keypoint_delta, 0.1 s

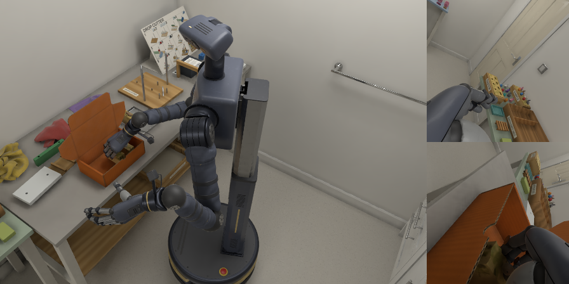R -411 1255 1168, -42 88 24, -54 -2 -84, 29, tips 16 24 124, 21 68 125, 4 68 125, -13 68 122, -27 65 109. L -294 900 651, -80 25 54, 54 -7 84, 96, tips 15 12 123, 21 -106 124, 4 -106 125, -13 -107 122, -28 -104 102. Base. Camera 1312, 3 70 71, 100 -4 0

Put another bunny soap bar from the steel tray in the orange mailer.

R500509500491499487507499512t500521494i500489497m500494498r501497499l500500500 L500500500 B500500500
